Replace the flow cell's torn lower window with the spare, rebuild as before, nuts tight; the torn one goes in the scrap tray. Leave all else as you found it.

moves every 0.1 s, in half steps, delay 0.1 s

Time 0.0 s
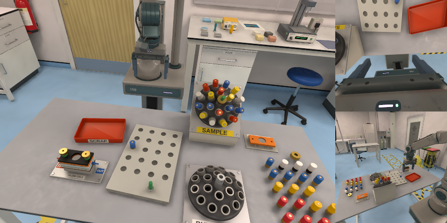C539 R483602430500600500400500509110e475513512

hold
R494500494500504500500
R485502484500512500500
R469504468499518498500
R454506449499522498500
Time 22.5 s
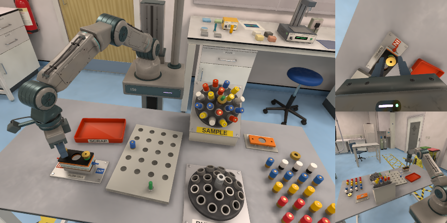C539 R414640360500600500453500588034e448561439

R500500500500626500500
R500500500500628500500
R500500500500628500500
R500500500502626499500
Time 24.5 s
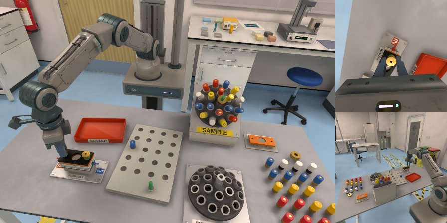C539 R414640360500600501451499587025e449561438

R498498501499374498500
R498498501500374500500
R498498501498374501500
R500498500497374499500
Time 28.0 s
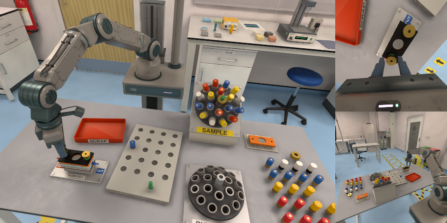C539 R414639360500600500534500406034e433562444

R500500500500626500500
R500500500500626500500
R500500500502626499500
R500500500502626499500
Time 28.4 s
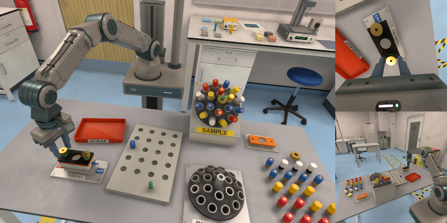C539 R414639360500600500448500415034e438561443

R500502500500628500500
R500502500500628500500
R500500500500626500500
R500500500500626500500
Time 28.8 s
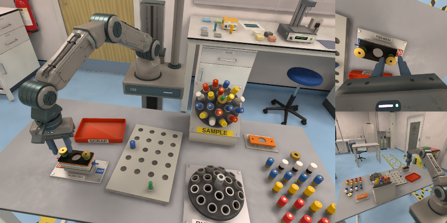C539 R414639360500600500401500488034e442560441

R500500500500626500500
R503500501502626499500
R500500500502626499500
R500500500500626500500
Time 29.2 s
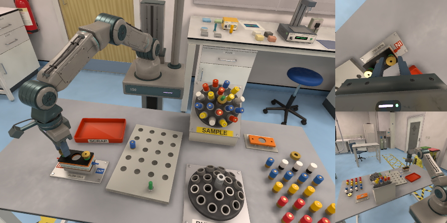C539 R414639360500600501428500570034e447560439

R500500500500626500500
R500502500500626500500
R500502500500626500500
R500502500500626500500
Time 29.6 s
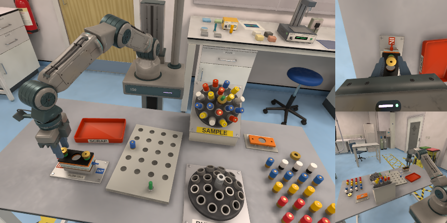C539 R414640360500600500510500600034e452561437

R500500500500628500500
R500500500500628500500
R500500500500626500500
R501500502500624500500
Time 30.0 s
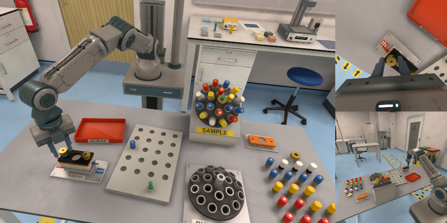C539 R414640360500600500584500554034e456563435

R500500500500590500500
R500500500500542500485
R498498501500474500500
R498500501500416500500
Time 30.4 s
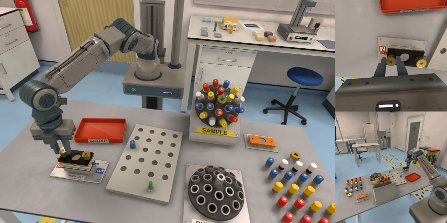C539 R414640360500600500600500507025e459564434

R498500501500384500500
R498500501500374500492
R500498500500374500500
R500498500500374500500
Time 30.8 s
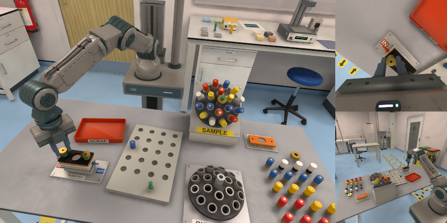C539 R414640360500600500564500577025e455562436

R500498500500374500500
R500498500500372500500
R498498501499372498500
R498498501497374499500
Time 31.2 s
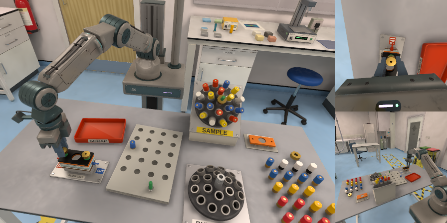C539 R414640360500600501480499598025e451561437

R498498501498374501500
R500498500498374501500
R500498500500374500500
R500498500500374500500
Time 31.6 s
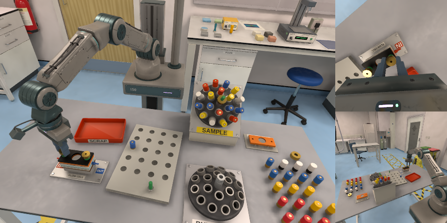C539 R414640360500600501411500546025e447560439

R498498501500372500500
R498498501499372498500
R498498501497374499500
R498498501498374501500
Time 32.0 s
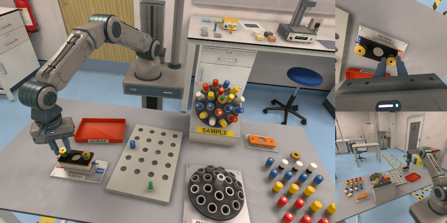C539 R414640360500600501409500458025e442560441

R498498501500374500500
R500498500500374500500
R500498500500374500500
R498496501498374501500
